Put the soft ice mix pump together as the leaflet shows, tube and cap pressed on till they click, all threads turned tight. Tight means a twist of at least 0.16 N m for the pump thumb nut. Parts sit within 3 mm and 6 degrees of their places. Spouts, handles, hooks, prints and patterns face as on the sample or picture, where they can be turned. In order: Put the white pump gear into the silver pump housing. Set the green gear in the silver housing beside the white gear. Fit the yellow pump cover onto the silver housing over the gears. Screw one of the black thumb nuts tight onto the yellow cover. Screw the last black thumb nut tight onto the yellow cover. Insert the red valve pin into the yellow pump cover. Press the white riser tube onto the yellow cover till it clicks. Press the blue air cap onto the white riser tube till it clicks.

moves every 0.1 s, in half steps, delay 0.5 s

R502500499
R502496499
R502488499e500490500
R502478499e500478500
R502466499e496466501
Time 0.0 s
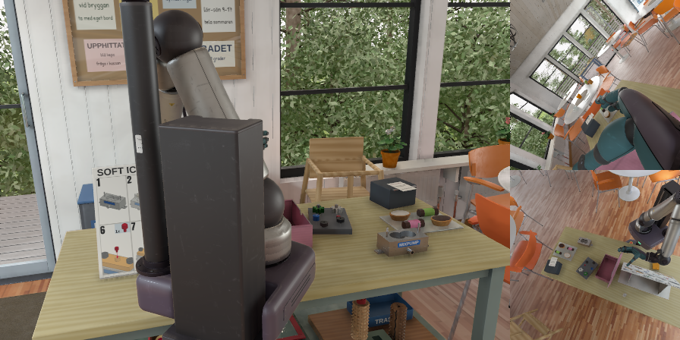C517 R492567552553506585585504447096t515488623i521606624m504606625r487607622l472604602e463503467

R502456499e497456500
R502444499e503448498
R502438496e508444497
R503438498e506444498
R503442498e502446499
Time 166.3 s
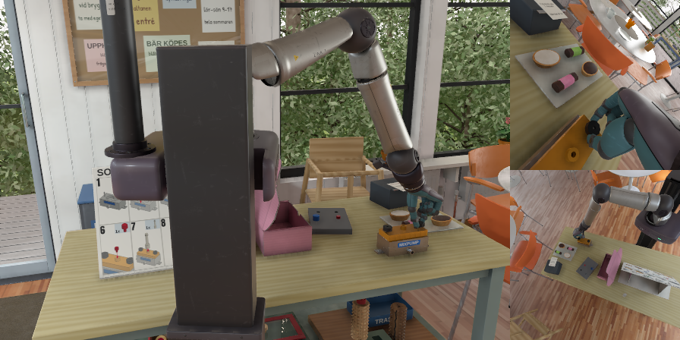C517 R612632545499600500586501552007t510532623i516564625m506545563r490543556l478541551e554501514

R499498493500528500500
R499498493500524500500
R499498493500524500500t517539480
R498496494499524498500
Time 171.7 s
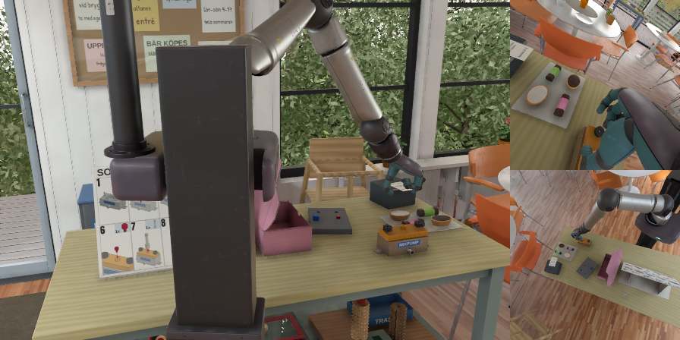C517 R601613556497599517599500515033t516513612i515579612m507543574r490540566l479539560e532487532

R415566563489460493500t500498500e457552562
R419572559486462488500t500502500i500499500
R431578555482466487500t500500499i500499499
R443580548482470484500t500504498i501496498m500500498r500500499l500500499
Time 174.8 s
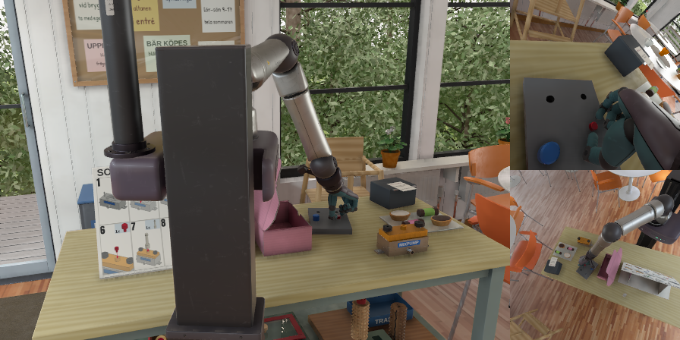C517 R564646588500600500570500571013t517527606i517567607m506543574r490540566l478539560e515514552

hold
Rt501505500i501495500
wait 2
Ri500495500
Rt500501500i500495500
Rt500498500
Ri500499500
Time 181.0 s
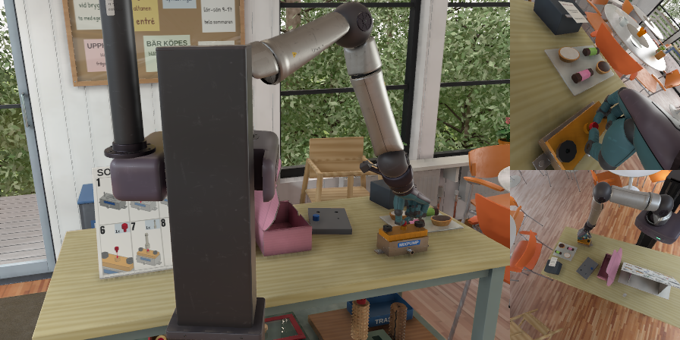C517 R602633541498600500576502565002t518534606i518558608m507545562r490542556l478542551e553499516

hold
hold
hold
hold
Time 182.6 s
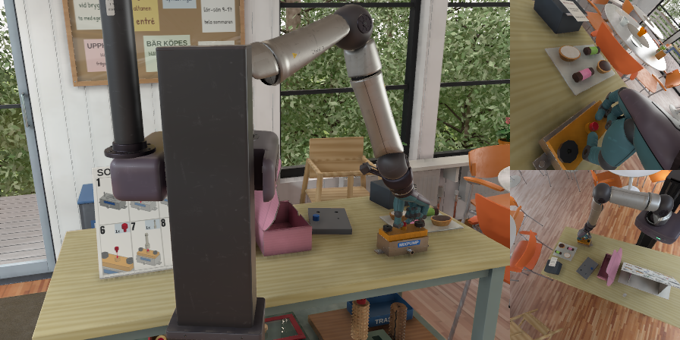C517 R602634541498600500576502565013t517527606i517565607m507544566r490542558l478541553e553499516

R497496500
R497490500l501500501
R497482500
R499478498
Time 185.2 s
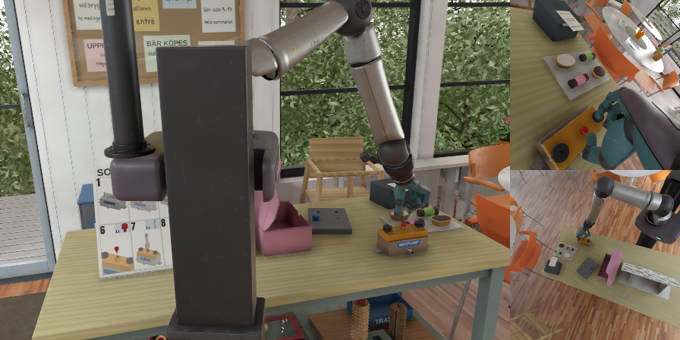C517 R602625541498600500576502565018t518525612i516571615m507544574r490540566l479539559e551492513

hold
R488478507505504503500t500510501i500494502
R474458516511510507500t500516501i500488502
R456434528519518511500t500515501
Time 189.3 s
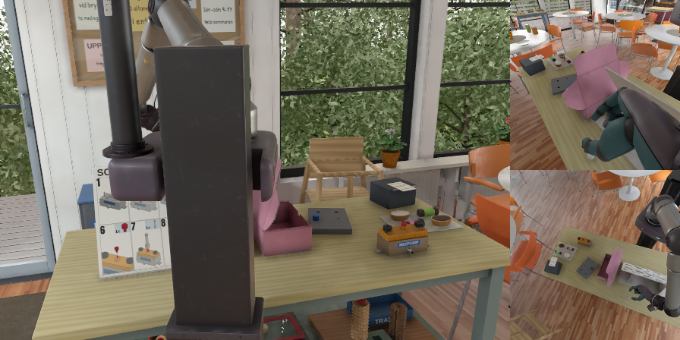C517 R451590591540580545575500434019t515523625i515570626m507544574r490540566l479539559e446488542

R521596488
R521568494500502503500
R516536498
hold
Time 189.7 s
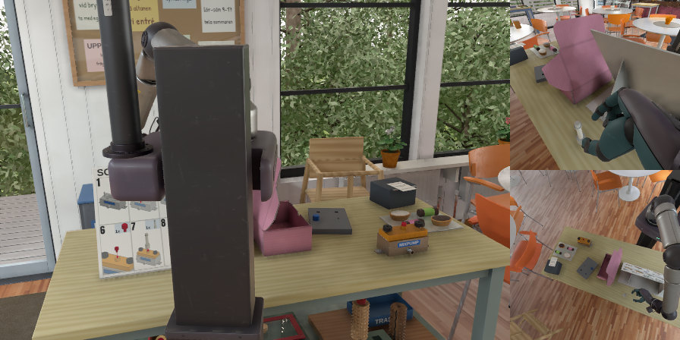C517 R445613589543581541569500427019t515523625i515570626m507544574r490540566l479539559e440508546

hold
hold
hold
hold
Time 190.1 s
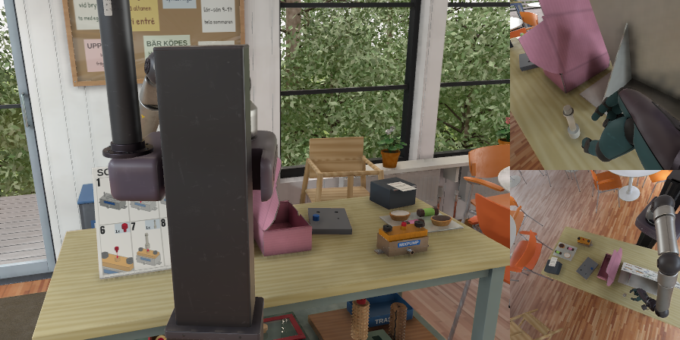C517 R447634586544582537565500424019t515523625i515570626m507544574r490540566l479539559e440523548

R503498498
R506498498
hold
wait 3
R516508508
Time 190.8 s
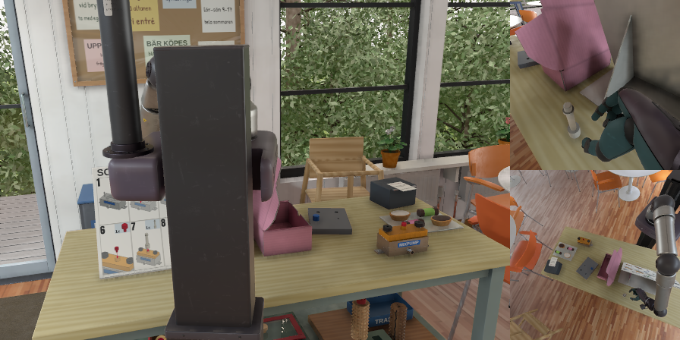C517 R448636586543582537565500424019t515523625i515570626m507544574r490540566l479539559e441524548

R529516518
R536520523
R532516521
R527512517
R523512513
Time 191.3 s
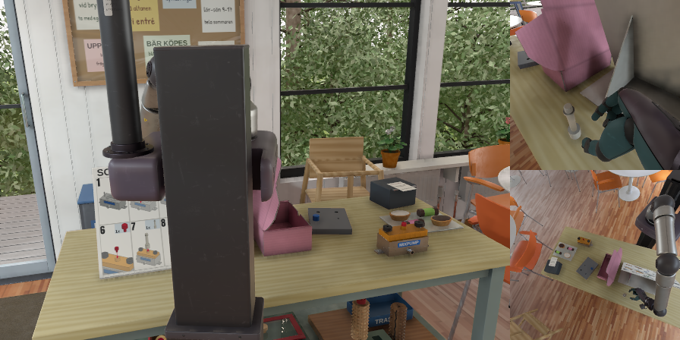C517 R449636586543582537565500424019t515523625i515570626m507544574r490540566l479539559e441524548

R515508509
hold
hold
hold
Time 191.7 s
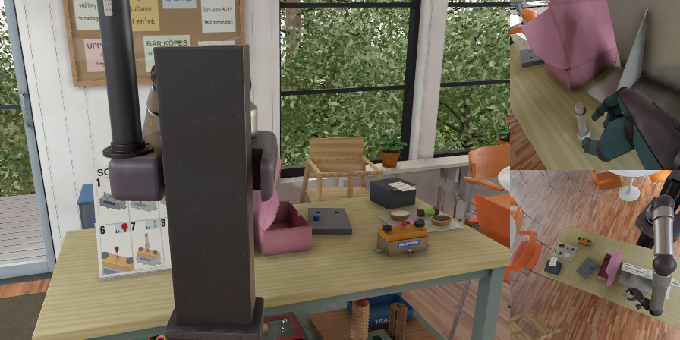C517 R453638589544582537565500424019t515523625i515570626m507544574r490540566l479539559e444527550

Rt500507500i500494500
hold
Rt500507500i500493500
Rt500506500i500493500
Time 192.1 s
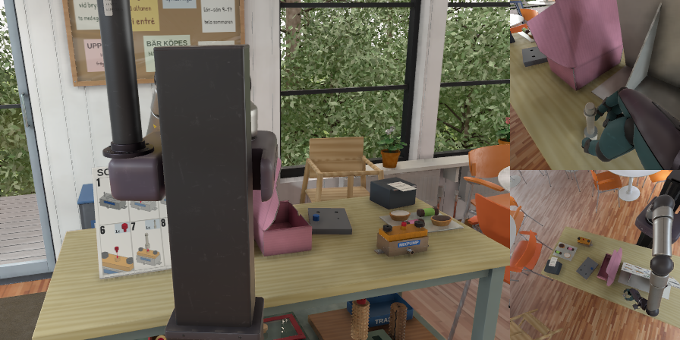C517 R456640592543582537565500424019t515523625i515570626m507544574r490540566l479539559e445529550

Rt500506500i500493500
Rt500506500i501493500
Rt500506499i501493499
Ri501494498
Rt501510496i502490496m500500498r500500498l500501498
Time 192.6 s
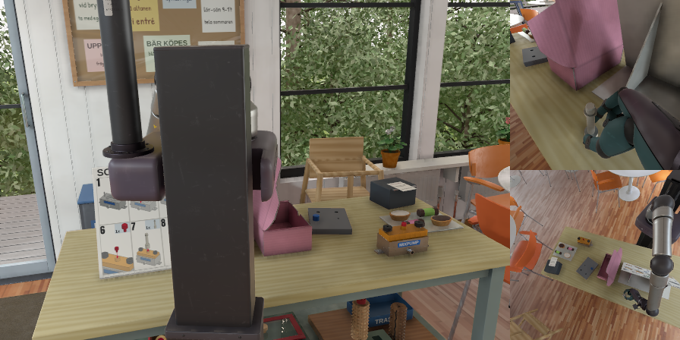C517 R456640592543582537565500424010t515529625i515564626m507544574r490540566l479539559e445529550

Rt502515494i503485494m500500497r500500497l501500497
Rl501501497
Rt502515495i502485494m500500497r500500497l501501498
Rm500500497r500500497l501500498
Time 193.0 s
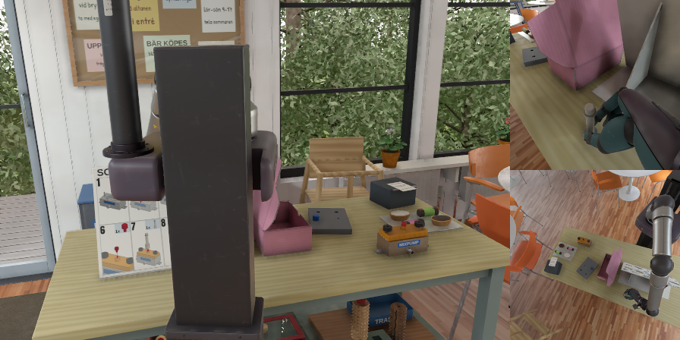C517 R456640592543582537565500424002t515534625i516559627m507544574r490540566l479539559e445529550

Rm500500497l500500498
Rm500500497r500500497l500500498
hold
R503494498m500500497r500501497l500501498
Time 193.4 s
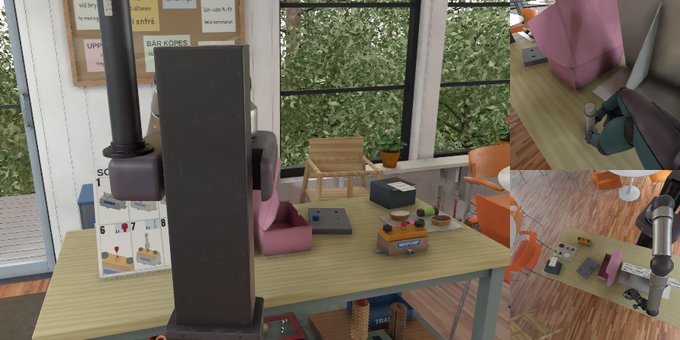C517 R456640592543582537565500424000t515535624i517558626m507544571r490540563l479539557e445529550

R503474498502500499500
R506446501503498498500m500500497l500501498
R514412504507496492500m500500497r499501498e489424493
R525390508511492488500
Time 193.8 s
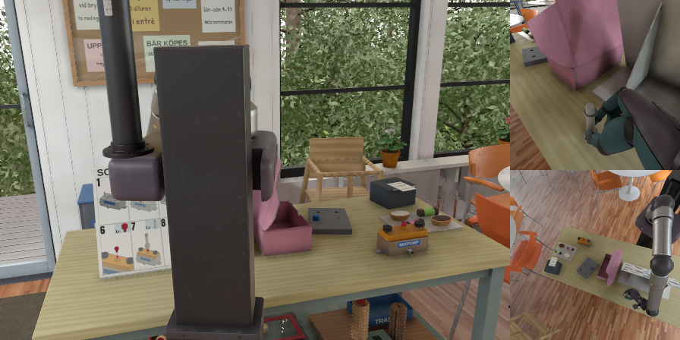C517 R456640592543582537565500424001t515535624i516557626m507544568r490540560l479540554e445529550

R536376513512490486500
R544372516512488486500
R551372519513488487500m500501500r500502499l500501499
R556374519511488488500
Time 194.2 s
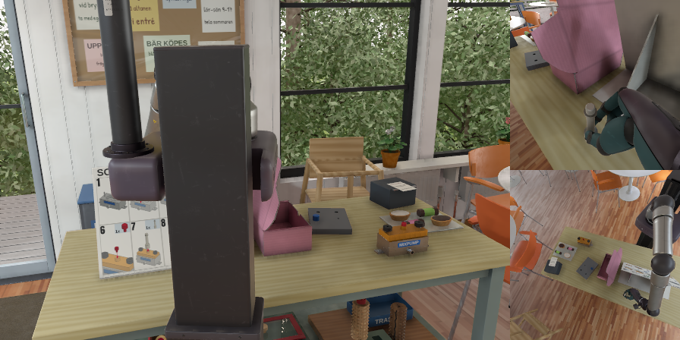C517 R457635592544581539566500425001t515535624i516557626m507544565r490541558l479541552e445526551

R562376520510488490500e520402471
R569380519507488492500e525404467
R576384516506486495500
R585390514505486496500
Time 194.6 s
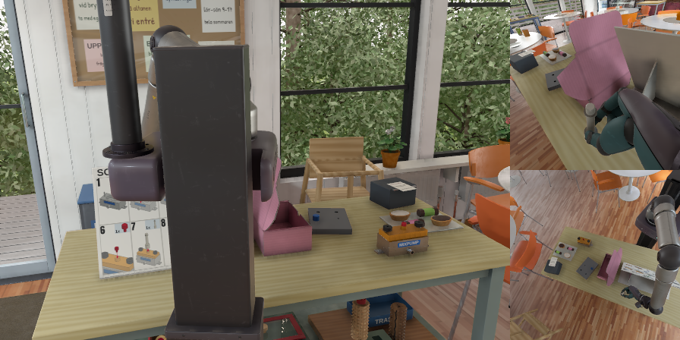C517 R463614595547575547571500429001t515535624i516557626m507544563r490542556l478541551e445507548

R596398508502486499500
R603406505500486500500
R616420497498486501500t503515496
R624436488496486501500
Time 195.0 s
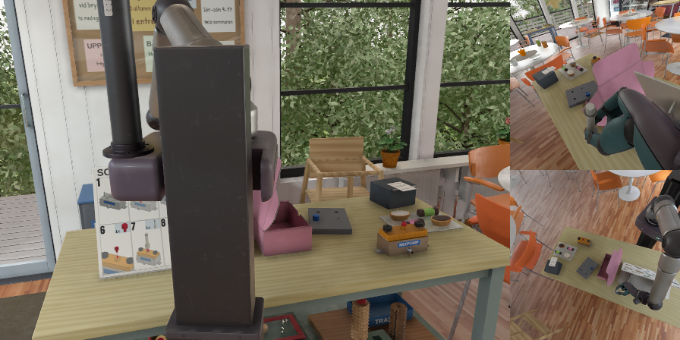C517 R473592600547569555576500435001t515535624i516557626m507545563r490543556l478542551e449489543

R632456477492486503500
R635474467491486505500
R634492457489486506500
R632508451489486506500e552474479
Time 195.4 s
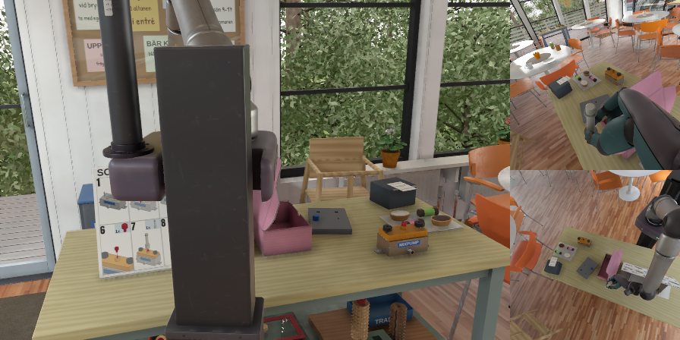C517 R490575602542568560581500442001t515535624i516557626m507545563r490543556l478542551e458473536

R627520445488488507500e547486488
R625530442488488507500
R621538437488490507500
R617544432489492506500
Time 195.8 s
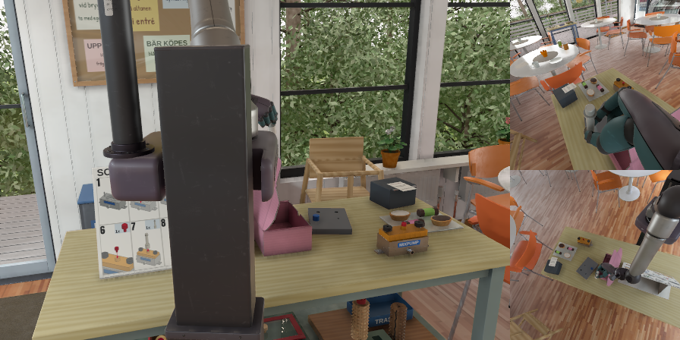C517 R512568598535572560586500449001t515535625i516557626m507545563r490543556l478542551e470462530

R613548430488492504500
R609552428488494504500
R605554427491494505500
R604556425492496503500t504515495
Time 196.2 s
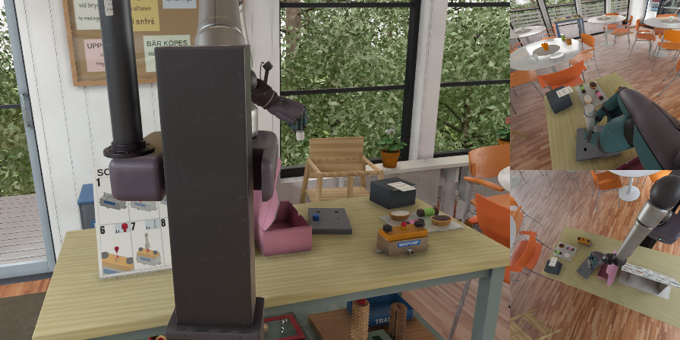C517 R532571591529577557590500456001t515535625i516557626m507545563r490543556l478542551e479458527

R601558422
R600560420496498501500
R597562420
R596562421498500501500
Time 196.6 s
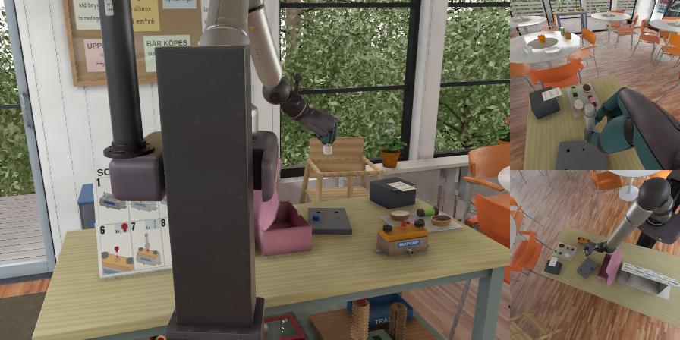C517 R554581578523582552592500461001t515535625i516557626m507545563r490543556l478542551e487461530

R593564421500502500500
R590564421502504499500t501515495i502486495
R586566419503504498500
R581564422506504498500
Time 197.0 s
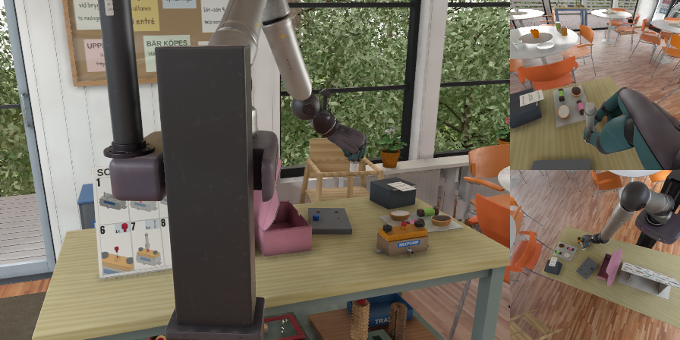C517 R572591565521584550593500462001t517535625i516557625m507545563r490543556l478542551e502467533

R566560435506504498500
R545554451
R524548473502502499500
R510540487
